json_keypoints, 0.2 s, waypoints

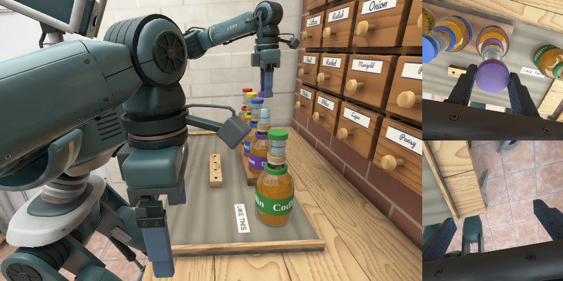R 310 -318 234, 0 0 -100, 0 -100 0, 110. L 533 145 313, 1 0 -100, 1 -100 0, 44. Base. Camera 371 -546 443, -2 93 -38, 100 0 -5
{"right": {"points": [310.0, -318.1, 353.7, 309.9, -253.1, 233.7, 309.9, -383.1, 233.7]}, "left": {"points": [532.4, 145.0, 432.9, 533.6, 113.4, 312.8, 533.0, 177.6, 313.0]}, "base": [0.0, 0.0, 0.000]}

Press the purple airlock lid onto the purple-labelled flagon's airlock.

{"right": {"points": [309.8, -318.1, 353.5, 309.7, -253.1, 233.5, 309.8, -383.1, 233.5]}, "left": {"points": [530.6, 144.5, 409.6, 531.7, 117.9, 289.5, 531.2, 172.3, 289.8]}, "base": [-0.1, 0.0, 0.000]}
